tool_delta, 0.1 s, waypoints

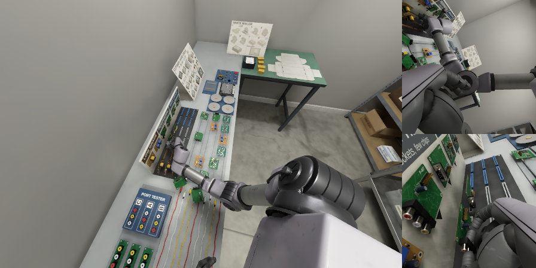R -212 780 423, -75 63 18, 40 23 89, 4, tips 15 33 108, 22 58 109, 5 45 62, -12 43 55, -28 40 51. L 51 570 -165, 92 -22 32, 28 -19 -94, 96, tips 15 12 123, 26 -105 124, 5 -106 125, -16 -106 122, -40 -102 103. Base. Head -57 57. Camera 805, 0 84 54, 100 0 0

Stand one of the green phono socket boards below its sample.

R501499500499500499503t500498500i500502500m500500500r500499501l500500500 L501500500t500500500 B500500500 E502500
